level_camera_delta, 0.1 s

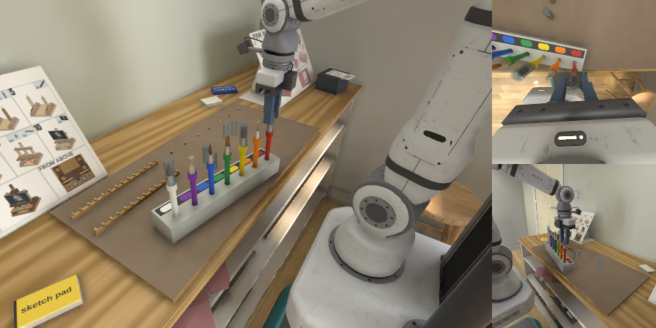R 76 315 630, 0 100 0, 46 0 89, 29. Base. Camera 502, 3 59 81, 100 -5 0

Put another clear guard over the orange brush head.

R499472502500497500500 B500500500
